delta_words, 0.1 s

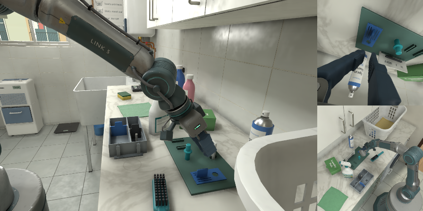R 139 290 443, 54 82 17, -33 2 95, 15. Base. Camera 395, 1 35 94, 100 -2 0

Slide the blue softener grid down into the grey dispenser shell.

R right 6 down 21 near 5 tipaway 1 cw 4 tipright 2 B500500500
